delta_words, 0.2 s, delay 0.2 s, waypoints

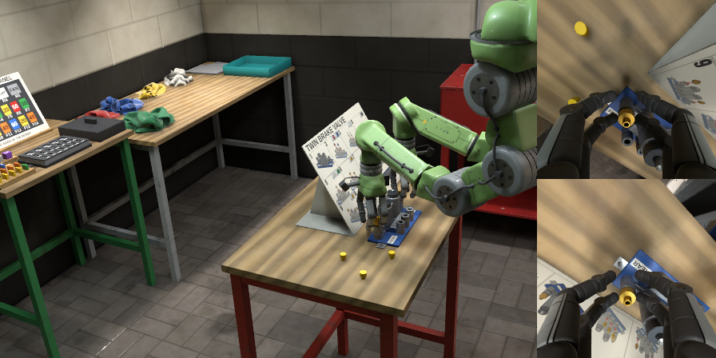R 343 816 1631, 0 100 0, 18 0 -98, 25, tips 18 -22 146, 18 19 146, -18 21 147, -18 -20 146. L 221 816 1470, 0 100 0, -19 0 98, 27, tips 19 22 147, 18 -21 147, -18 -20 146, -18 21 146. Base. Camera 882, -4 41 91, 100 9 0

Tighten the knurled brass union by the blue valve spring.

R left 9 away 11 ccw 50 open 5t500499501i500504501m500500500r500498500 L right 9 down 1 near 12 ccw 50 open 1t500500500i500500500m500499500r500501501 B500500500
